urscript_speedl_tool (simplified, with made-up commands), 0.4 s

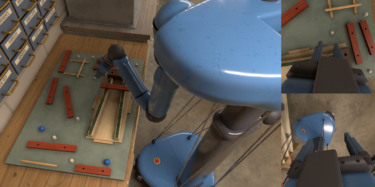R 476 928 782, 0 100 0, 95 0 32, 94. L -178 813 760, -44 87 24, 47 0 88, 34. Base. Camera 930, 3 79 61, 100 -4 0

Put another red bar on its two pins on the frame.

right: speedl(in_tool([0.000, 0.000, 0.000, 0.00, 0.00, 0.00]), a=5)
right: rq_move(0)
left: speedl(in_tool([0.173, 0.002, 0.142, -0.42, -0.02, 0.74]), a=5)
left: rq_move(149)
set_base([0.000, 0.000, 0.000])
